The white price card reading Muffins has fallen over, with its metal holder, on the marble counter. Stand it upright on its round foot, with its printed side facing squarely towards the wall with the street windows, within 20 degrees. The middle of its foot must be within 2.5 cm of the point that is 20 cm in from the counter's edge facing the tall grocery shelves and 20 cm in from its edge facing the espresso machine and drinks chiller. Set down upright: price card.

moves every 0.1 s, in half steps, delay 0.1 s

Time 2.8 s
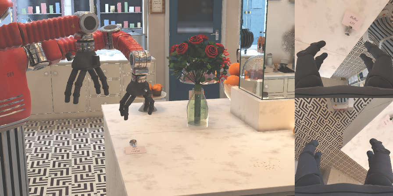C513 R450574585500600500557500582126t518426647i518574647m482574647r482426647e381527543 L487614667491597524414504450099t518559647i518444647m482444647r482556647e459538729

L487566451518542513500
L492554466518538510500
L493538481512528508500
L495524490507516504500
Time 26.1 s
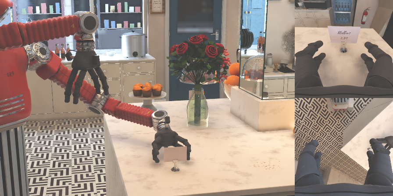C513 R450574585500600500557500582126t518426647i518574647m482574647r482426647e380527543 L522639620516529406401501483105t518560647i518439647m482440646r482559647e443612717

L491448540
L494458524r500501500
L496474513
L499484507
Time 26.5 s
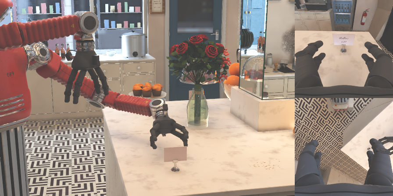C513 R450574585500600500557500582126t518426647i518574647m482574647r482426647e381527543 L521629628516529406401501483105t518560647i518439647m482440647r482560646e442607727

L499492504
hold
hold
hold
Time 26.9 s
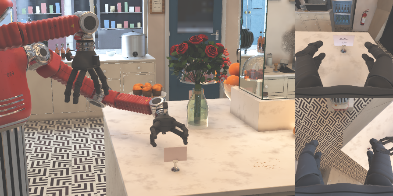C513 R450574585500600500557500582126t518426647i518574647m482574647r482426647e380527543 L521628628516529406401501483105t518560647i518439647m482440647r482561647e442606728

hold
hold
hold
hold
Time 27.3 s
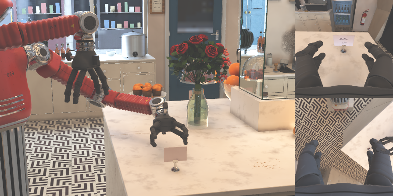C513 R450574585500600500557500582126t518426647i518574647m482574647r482426647e380527543 L521628628516529406401501483105t518560647i518439647m482440647r482561647e442606728

hold
hold
hold
hold
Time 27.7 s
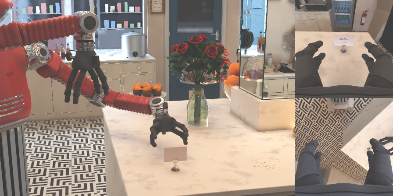C513 R450574585500600500557500582126t518426647i518574647m482574647r482426647e380527543 L521628628516529406401501483105t518560647i518439647m482440647r482561647e442606728

hold
hold
hold
hold
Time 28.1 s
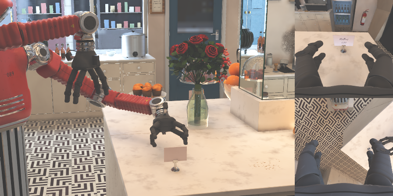C513 R450574585500600500557500582126t518426647i518574647m482574647r482426647e380527543 L521628628516529406401501483105t518560647i518439647m482440647r482561647e442606728

done
